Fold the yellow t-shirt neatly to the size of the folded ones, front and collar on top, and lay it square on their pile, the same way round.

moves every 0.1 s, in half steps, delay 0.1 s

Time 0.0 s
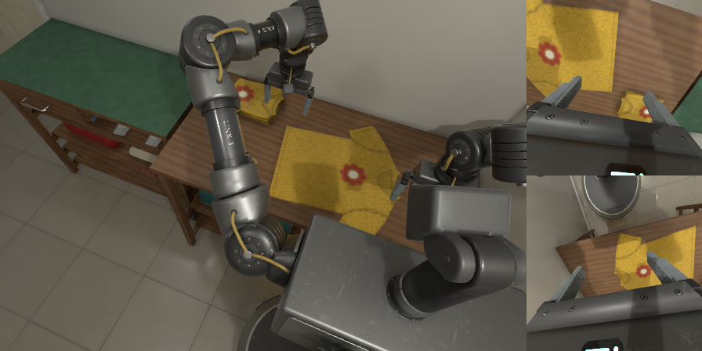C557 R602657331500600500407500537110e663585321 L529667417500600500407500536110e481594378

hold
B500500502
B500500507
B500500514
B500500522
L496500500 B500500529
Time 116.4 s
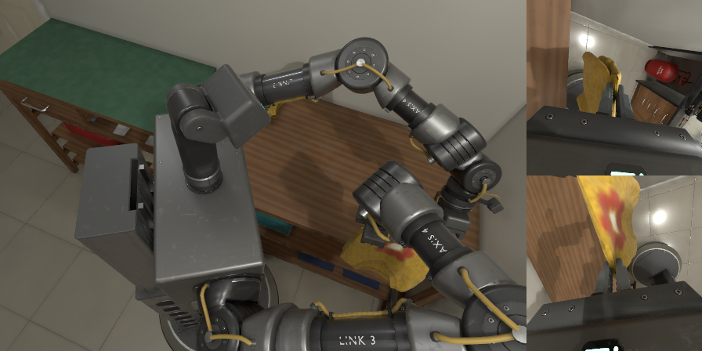C557 R579674322524596515468523408008e577588256 L612674311491589455470455416008e560602382

hold
hold
hold
hold
hold
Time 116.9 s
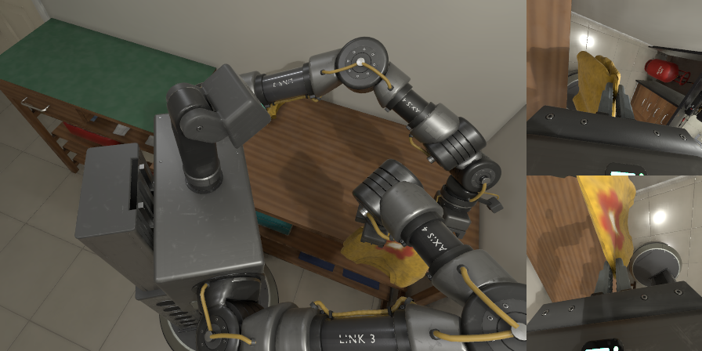C557 R579675323524596515468523408008e577589256 L612674312491589455470455416008e560602382

hold
hold
hold
hold
hold
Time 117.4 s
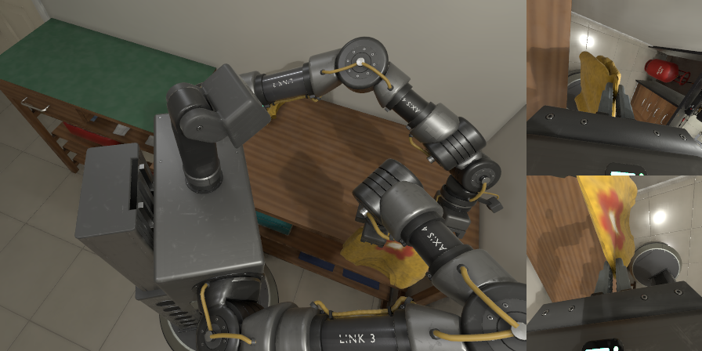C557 R579675323524596515468523408008e577589256 L612674312491589455470455416008e560602382

hold
hold
hold
hold
hold
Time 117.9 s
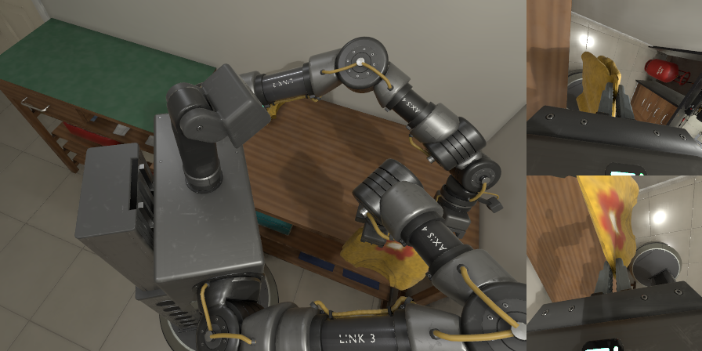C557 R579675323524596515468523408008e577589256 L612674312491589455470455416008e560602382

hold
hold
hold
hold
hold
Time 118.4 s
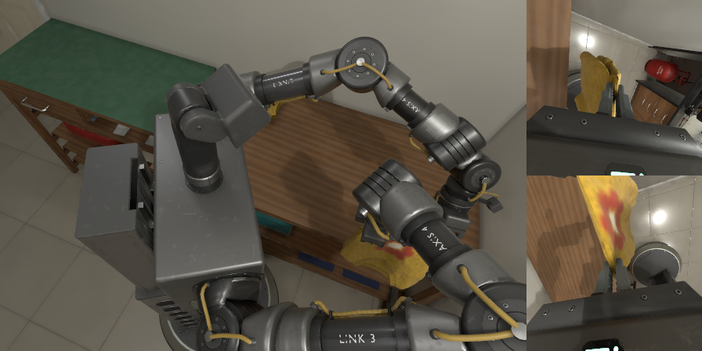C557 R579675323524596515468523408008e577589256 L612674312491589455470455416008e560602382

hold
R500504500 L500504500
R498510499 L498510499
R498520499 L498520499
R498528499 L498528499
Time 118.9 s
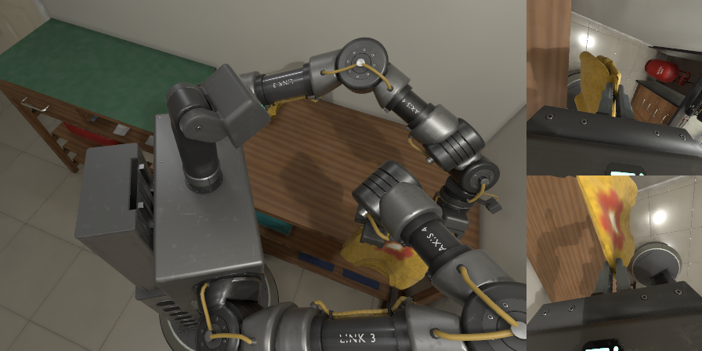C557 R579676323524596515468523408008e577589256 L612676312491589455470455416008e561602382

R497538498 L497540501
R497548498 L496548500
R496556500 L496556500500498500500
R497562501 L498562499
R497564501 L500564500
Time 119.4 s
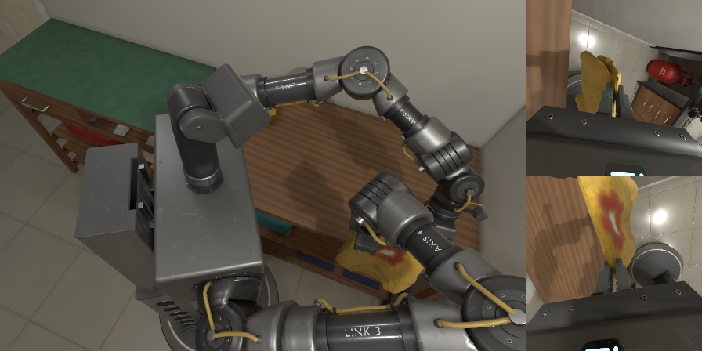C557 R579687323524596515468522408008e582596260 L611687311492589455471455416008e563608383

R498564499500498500500 L499566502
R498564499e520544521 L497564501
R497564501 L497564501
R499564502 L497564501
R499564502 L499564502
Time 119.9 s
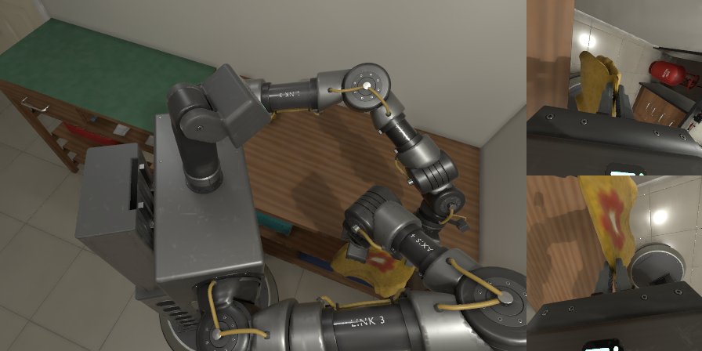C557 R578703323524596515469522408008e588607265 L611703311492589455471455416008e566617383

R500560500 L501560503e511546501
R500554500 L501554503
R499544502 L501544503
R499536502 L499536502
R499524502 L500524500e504528500
